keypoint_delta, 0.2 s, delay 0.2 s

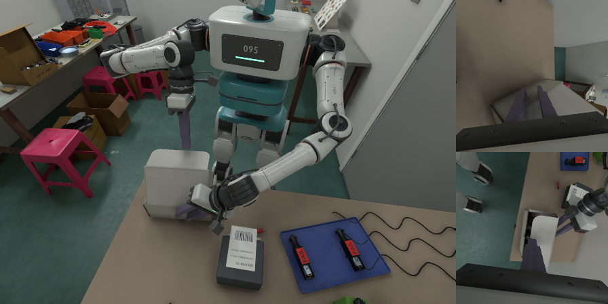R -125 470 471, -2 96 -28, -6 -28 -96, 0. L -130 621 312, -66 74 13, -74 -67 5, 30. Base. Camera 690, 1 73 68, 100 -1 0

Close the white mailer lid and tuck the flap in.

R479494436506513585498497468 L500500500 B500500500
